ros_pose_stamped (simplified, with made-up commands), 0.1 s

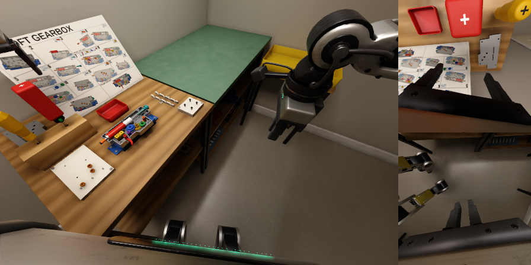R 360 -160 152, 0 0 -100, 96 -27 0, 18. L 435 576 218, 16 16 -97, -71 70 0, 96. Base. Head 6 52. Camera 115 8 438, 61 6 -79, 11 -99 0
right_pose: {position: {x: 0.3603, y: -0.1599, z: 0.1519}, orientation: {x: 0.796, y: 0.606, z: 0.001, w: 0.001}}
right_gripper: {position: 0.0175}
left_pose: {position: {x: 0.4354, y: 0.5761, z: 0.2182}, orientation: {x: -0.382, y: 0.917, z: 0.044, w: 0.104}}
left_gripper: {position: 0.0965}
base: {forward: 0.0000, left: 0.0000, turn_left: 0.000}
head: {pan: 0.105, tilt: 0.907}

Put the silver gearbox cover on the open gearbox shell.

right_pose: {position: {x: 0.3603, y: -0.1597, z: 0.1515}, orientation: {x: 0.796, y: 0.606, z: 0.000, w: 0.001}}
left_pose: {position: {x: 0.3998, y: 0.6301, z: 0.2142}, orientation: {x: -0.467, y: 0.875, z: 0.061, w: 0.106}}
left_gripper: {position: 0.1100}
base: {forward: 0.0000, left: 0.0001, turn_left: 0.000}
